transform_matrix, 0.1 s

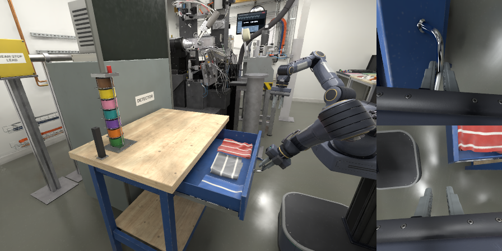R 374 -145 932, 8 24 -97, 100 0 8, 24. L 399 237 714, 61 -4 -79, -79 1 -61, 12. Base. Camera 396 1065 1247, 42 -83 -37, -90 -44 -3
right matrix: -0.020 0.997 0.081 0.374 0.970 0.000 0.243 -0.145 0.242 0.083 -0.967 0.932; gripper: 0.024
left matrix: -0.028 -0.789 0.614 0.399 -0.999 0.005 -0.039 0.237 0.027 -0.614 -0.788 0.714; gripper: 0.012
base: 0.000 0.000 0.000

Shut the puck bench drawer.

right matrix: -0.020 0.997 0.080 0.374 0.970 0.000 0.244 -0.145 0.243 0.082 -0.967 0.932
left matrix: -0.048 -0.750 0.660 0.422 -0.997 -0.003 -0.076 0.236 0.059 -0.661 -0.748 0.715; gripper: 0.009
